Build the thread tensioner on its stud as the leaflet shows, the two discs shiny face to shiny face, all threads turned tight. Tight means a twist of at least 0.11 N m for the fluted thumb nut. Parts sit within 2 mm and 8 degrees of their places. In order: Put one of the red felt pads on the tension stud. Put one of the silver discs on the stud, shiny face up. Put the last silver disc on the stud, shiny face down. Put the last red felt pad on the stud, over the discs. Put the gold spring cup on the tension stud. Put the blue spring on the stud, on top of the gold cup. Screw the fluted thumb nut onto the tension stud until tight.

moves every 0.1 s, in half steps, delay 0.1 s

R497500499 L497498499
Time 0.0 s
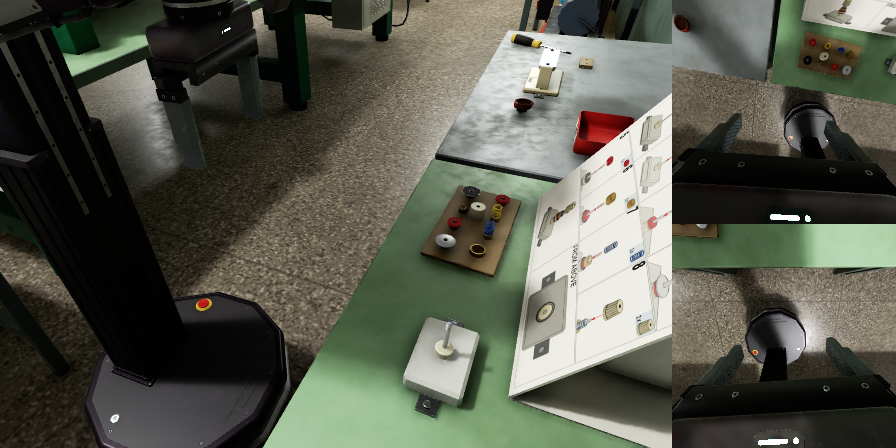C539 R466559361500600500465500406110e382530373 L543537440500600500465500406110e495441491

B501498495
R497498499 B505494481
L496498495 B510489464
B514484450
B516480441
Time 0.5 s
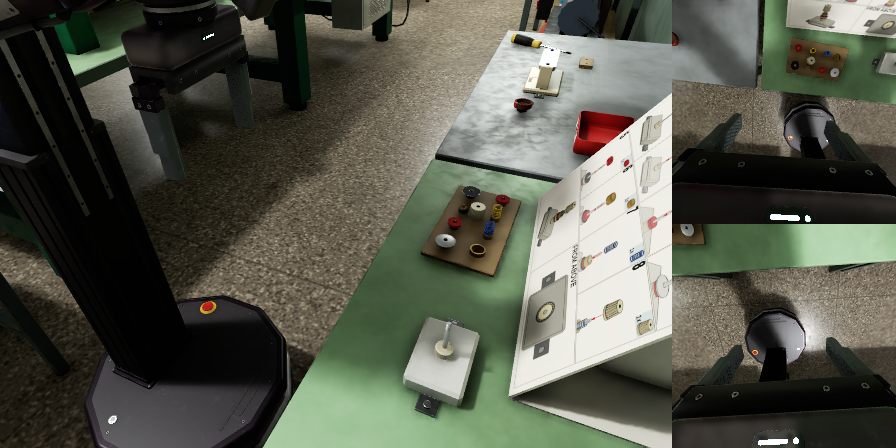C539 R463558352500600499458499409110e381530370 L545537425500600499458499409110e500442481

B516479439
B515481443
B513485453
B508490468
B503495485
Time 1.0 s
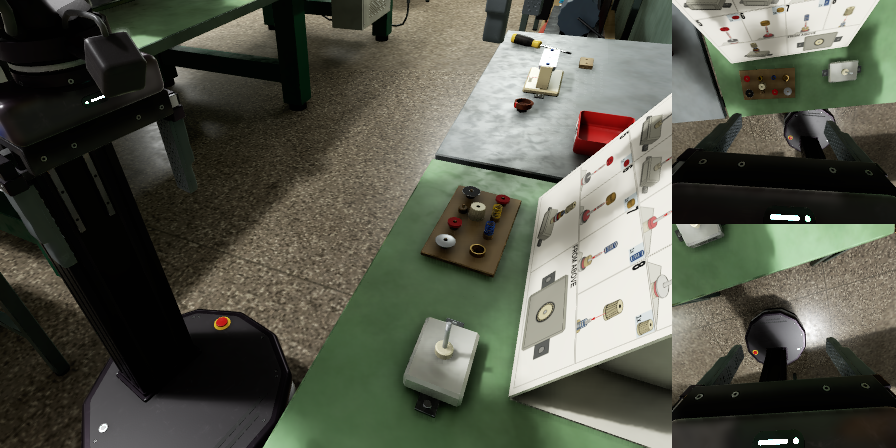C539 R451559323500600501440500420110e375530361 L547537378500600500440500420110e515441444

hold
hold
hold
hold
hold
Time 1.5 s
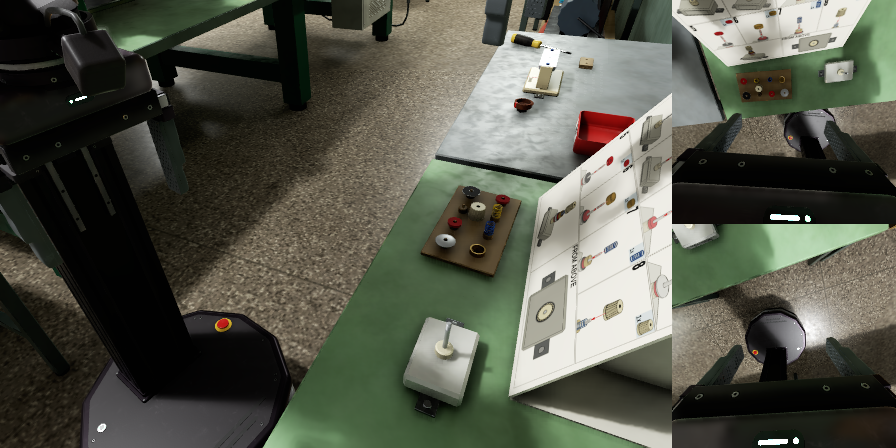C539 R450559324500600500439500421110e374530360 L547537377500600500439499421110e516441439

hold
hold
hold
hold
hold
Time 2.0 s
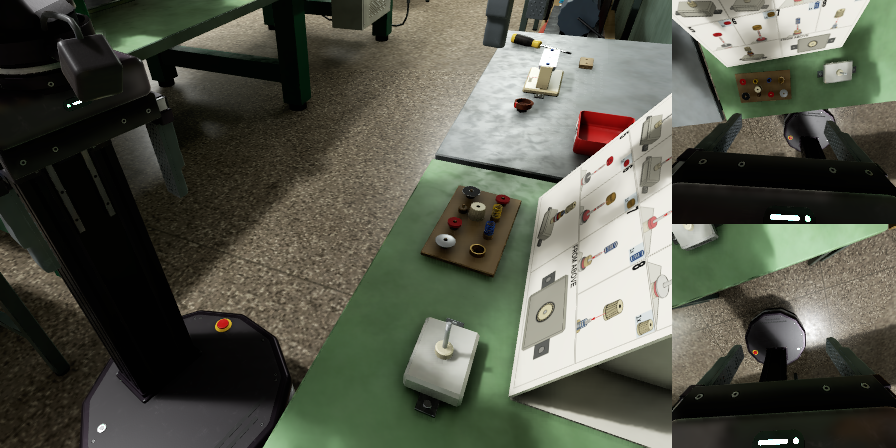C539 R450559323500600500439500421110e374530360 L547537376500600500439500421110e516441439

R499504499 L496504498
R497516497e506516497 L496514498e502518493
R496528498e504532499 L496526498e500532494
R497538500e504540499 L497538500e500540494
R499546501e502540496 L497546500e502544493
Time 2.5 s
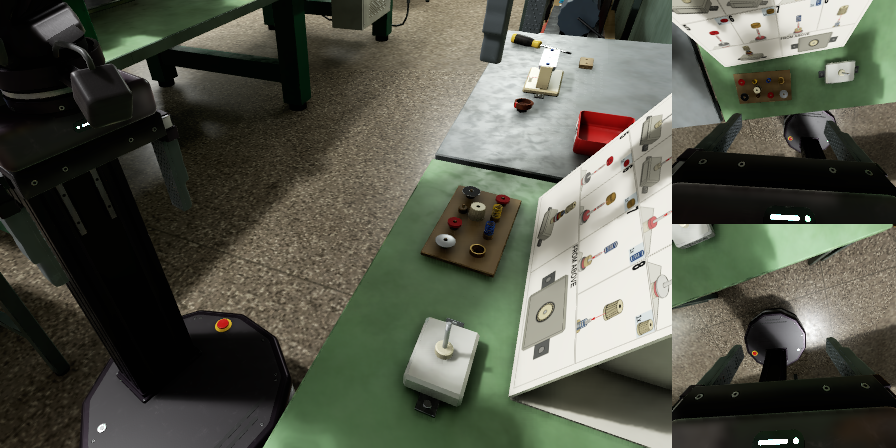C539 R450564323500600500439500421110e374533360 L547542376500600500439500421110e516445439

R497548500e500540494 L497546500e502544493
R497542500e503540497 L497538500e500542494
R497536500e504540499 L497536500e500540494
R496536501e504540499 L497536500e500540494
R497538500e504540499 L497536500e500540494
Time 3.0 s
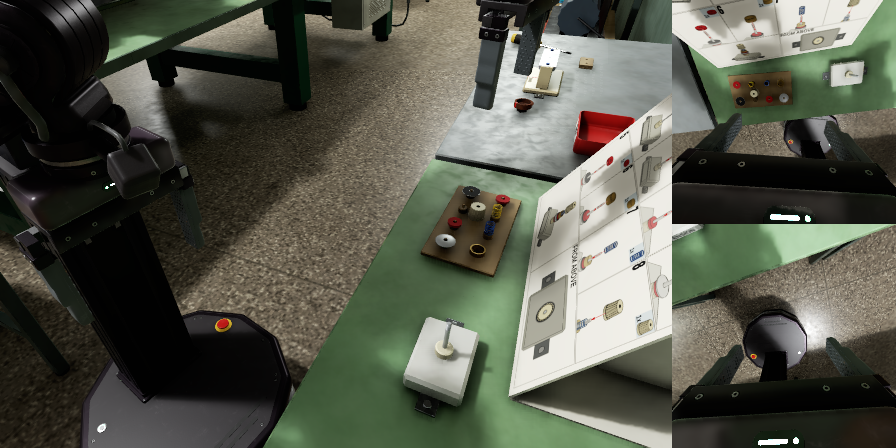C539 R451576323500600500439500421110e373544359 L547555376500600500439500421110e516457439

R497540500e504540499 L497536500e500542494
R497538500e504540499 L497536500e500540494
R497536500e506540497 L497536500e500540494
R497536500e506540497 L496536498e500540494
R497538500e504540499 L494538500e500542494
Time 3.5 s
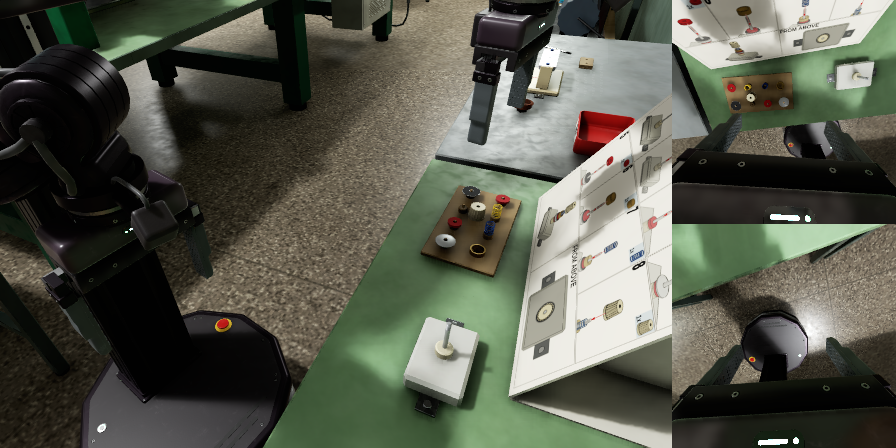C539 R450587323500600500439500421110e373556359 L547565376500600500439500421110e516468439

R497538500e504540499 L496536501e502540496
R497534500e506540497 L497532500e500538497
R497524500e508538500 L497524500e499534496
R497512500e508524500 L497512500e499520496
hold
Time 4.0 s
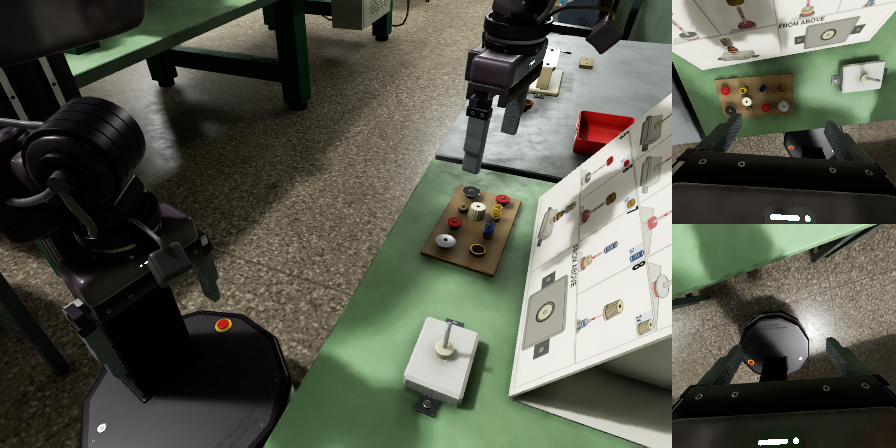C539 R450596323500600500439500421110e374567360 L547575376500600500439500421110e516478439

hold
hold
hold
L499500501500502500460
L505508512500512500460
L513518523500522500460
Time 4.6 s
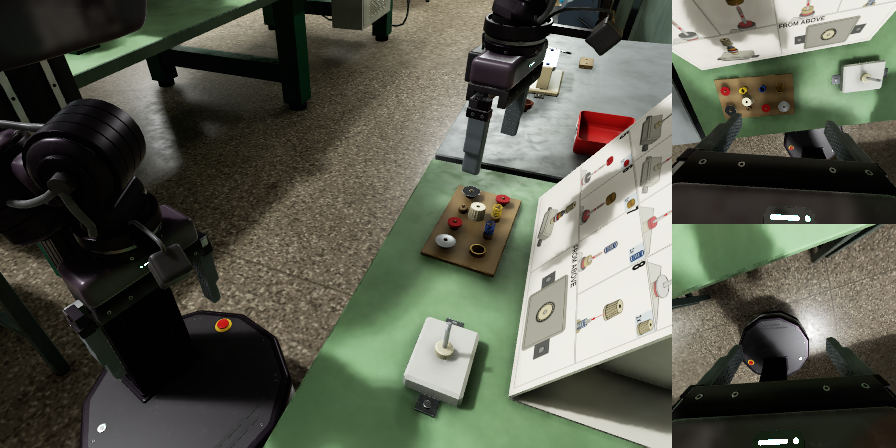C539 R450596323500600500439500421110e374567360 L547575376500600500438500421110e516479439

L521530538500526500500
L529538550500528500460
L537544556500528497460e502532523
L540548561500528497460e502542526
L541550563500528500471e502542517
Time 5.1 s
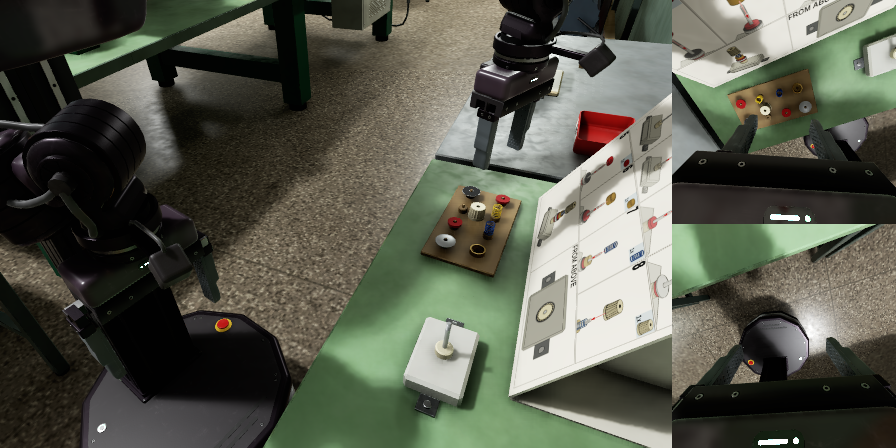C539 R450596323500600500439500421110e374567360 L555584387500600500421500439062e516484444

L541550563500528500500e501538510
L540554561501526499500e503534503
L534556555500526497500
L525554539499528499500e503534492
L513550523500528500500e504538483
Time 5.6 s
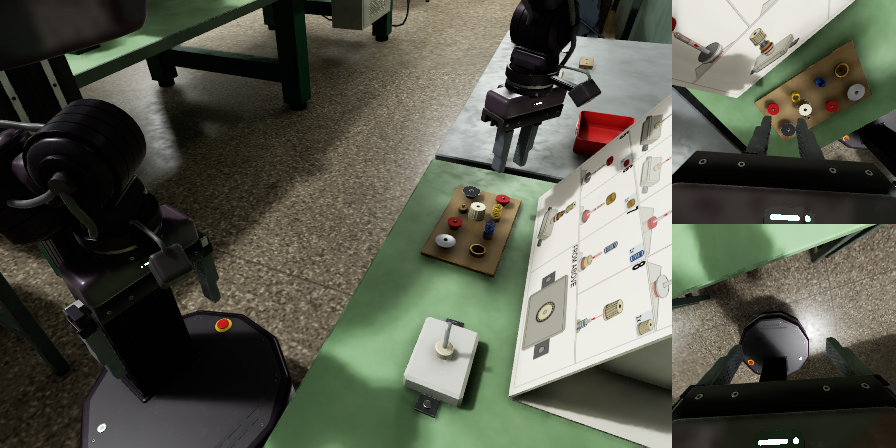C539 R450596323500600500439500421110e374567360 L566599405500600500408500462033e516493447

L504540510501528499500e502528482
L499526501501526499500e501516483
L497512500500516500500e501506486
hold
hold
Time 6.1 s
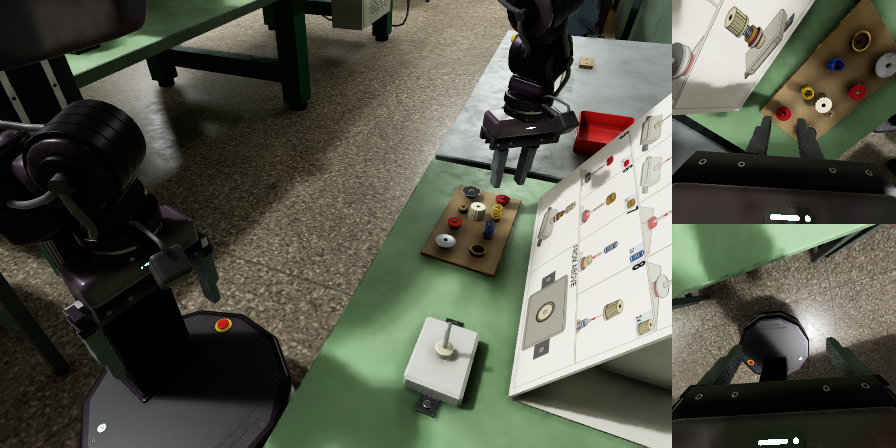C539 R450596323500600500439500421110e374567360 L568610408500600500401500484033e517499444

hold
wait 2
L494496500
L493494498
hold
hold
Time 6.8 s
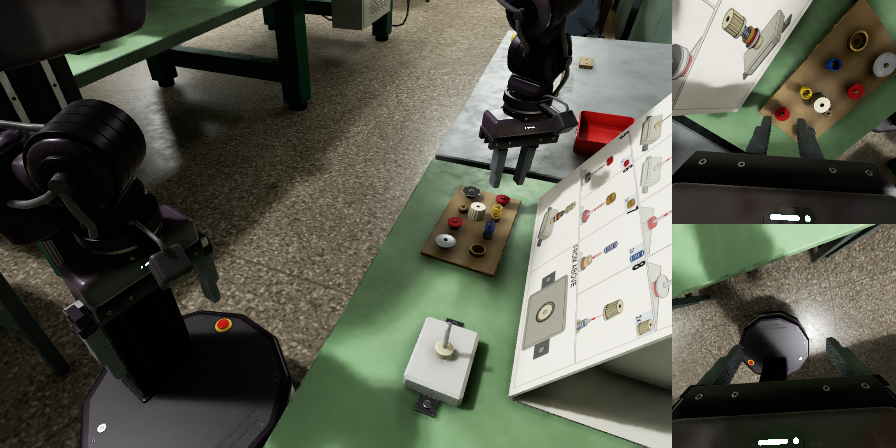C539 R450596323500600500439500421110e374567360 L568609408500600500401500484033e517499445

hold
L499514501
L500528503
L500532503
L499530501
L497524500
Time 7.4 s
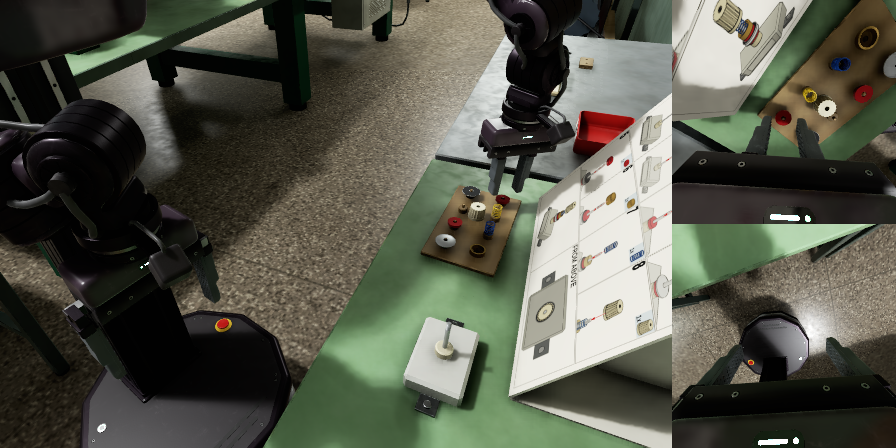C539 R450596323500600500439500421110e374567360 L569614408499600500401500484033e517502443

L497514500
L499506501
L497500500
hold
L497496500500500500487
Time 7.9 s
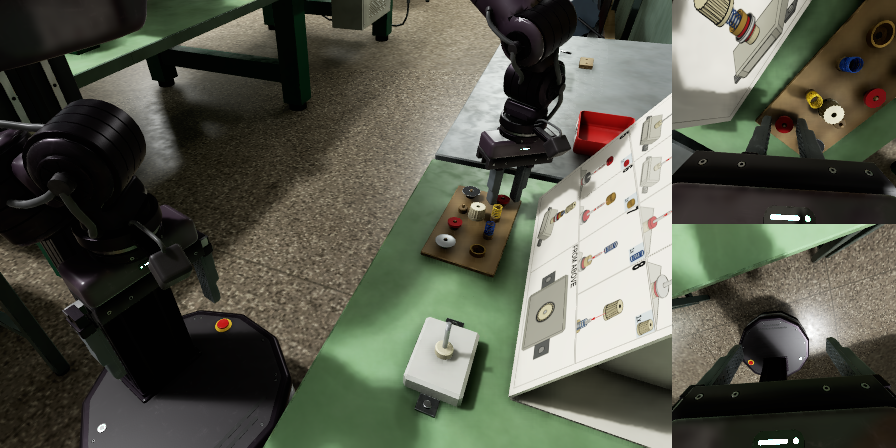C539 R450596323500600500439500421110e374567360 L569618408500600500401500484033e517505441

hold
hold
L496498501
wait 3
L497498500500500497495
hold
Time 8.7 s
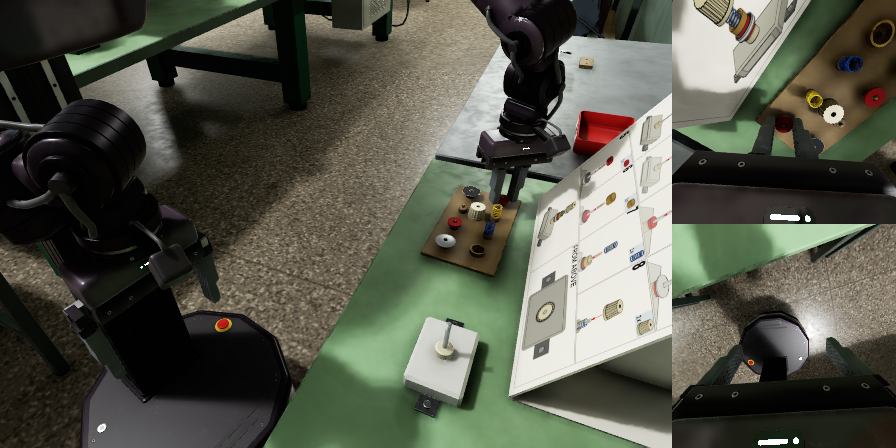C539 R450596323500600500439500421110e374567360 L569618408499600500401500484023e517505441

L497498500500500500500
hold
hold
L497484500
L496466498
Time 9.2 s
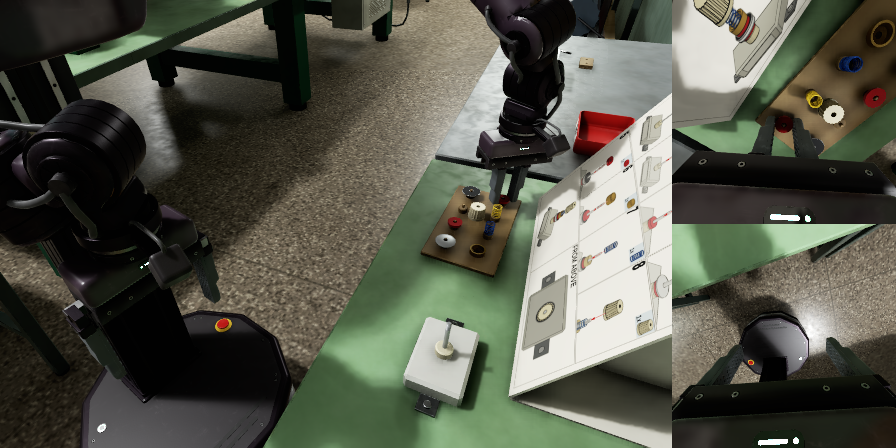C539 R450596323500600500439500421110e374567360 L569618408500600500401500484023e517504441

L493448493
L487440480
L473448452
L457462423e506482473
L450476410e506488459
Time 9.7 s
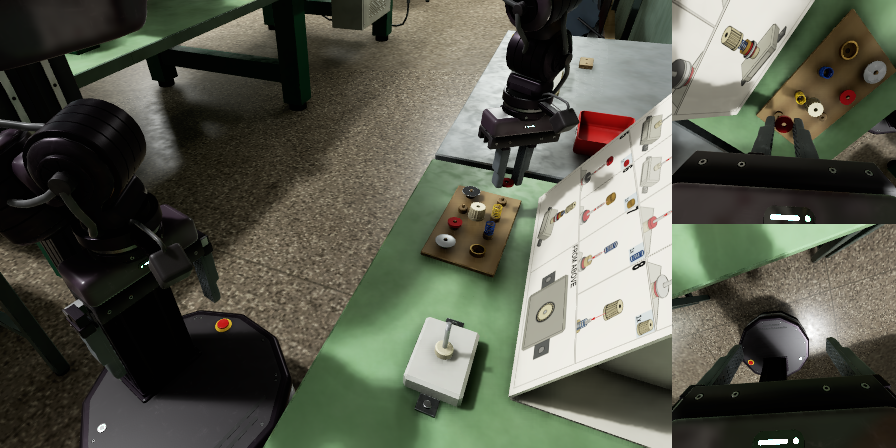C539 R450596323500600500439500421110e374567360 L566606403500600500401500484024e517498445

L449484406e505496449
L448488407e505504446
L449488408e500500443
L449486408
L451484407
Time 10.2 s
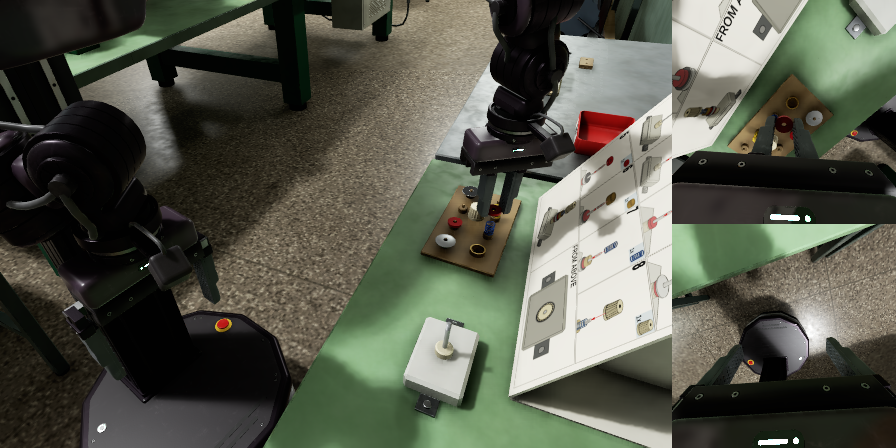C539 R450596323500600500439500421110e374567360 L552602377500600500401500484023e518496432

L449488408
L449488408
L449486408
L449486408
L450488410e471502418
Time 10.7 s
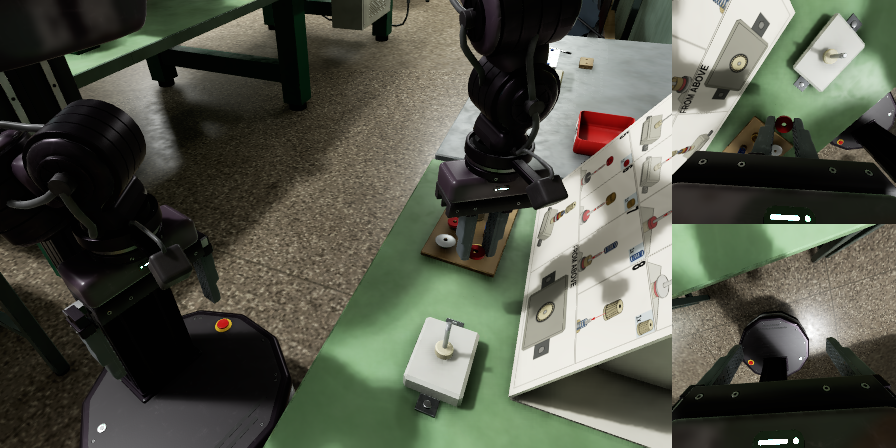C539 R450596323500600500439500421110e374568360 L539598351500600500401500484023e516497414

L453490416499500499500e470500422
L462496432
L471506450
L484512474
L495514491
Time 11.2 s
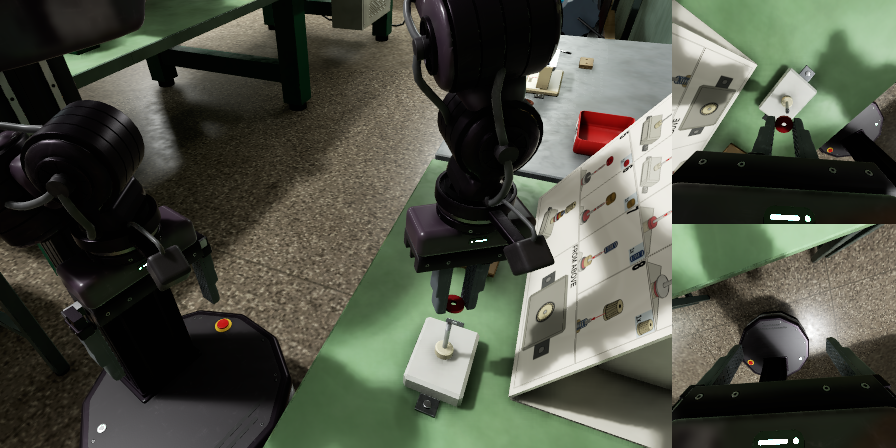C539 R450596323500600500439500421110e374567360 L528597330501600500401501484023e508499396

L499508501
hold
hold
hold
hold
hold
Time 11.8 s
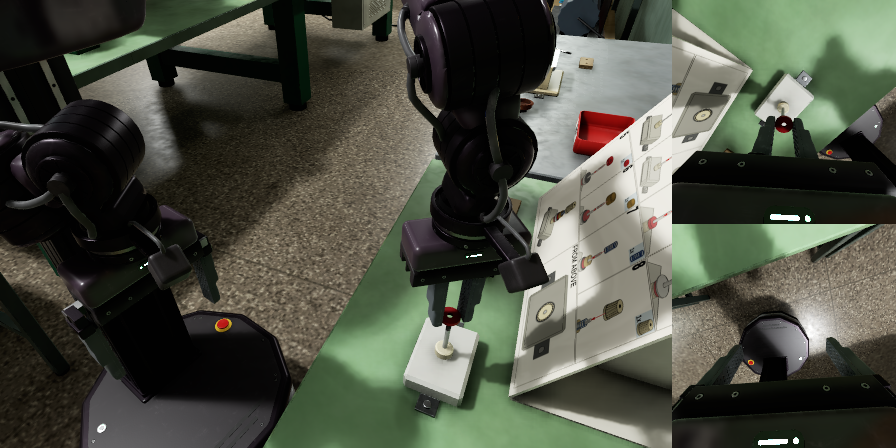C539 R450596323500600500439500421110e374567360 L527600329501600500401501484023e507500394

L500500503
hold
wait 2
L498502504
L498506504
L497508503
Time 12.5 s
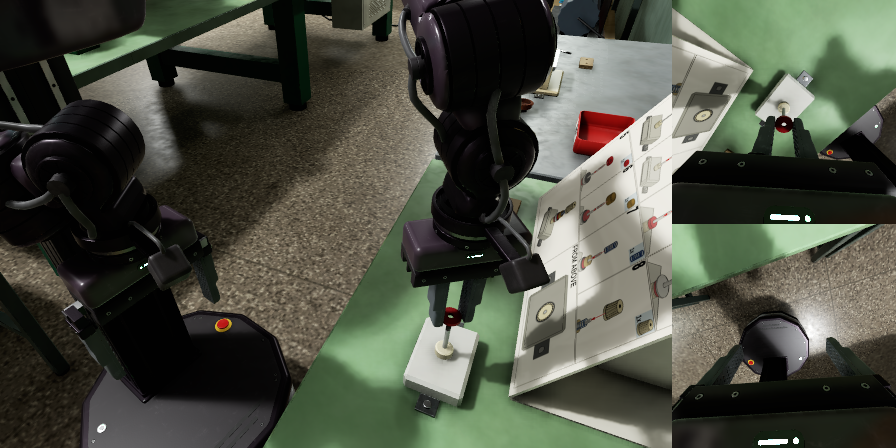C539 R450596323500600500439500421110e374567360 L528600329501600500401501484023e508501394

L499506501
hold
hold
hold
L496504501
L496510501
